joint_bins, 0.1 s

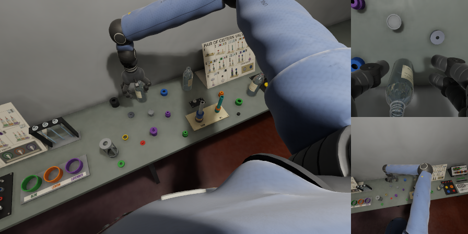R joints 92 22 -112 94 -67 -5 73, 792 -56 176, 8 0 -100, 3 100 0, 62, tips 0 -43 177, 15 42 178, -15 42 178. Torso joints 908. Base. Head -21 57. Camera 125 -30 890, 51 -19 -84, -36 -93 0

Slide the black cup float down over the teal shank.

125 119 129 116 128 129 125 104 128 128 128 128 128 128 128 128 128 128 128 128 128 128 128
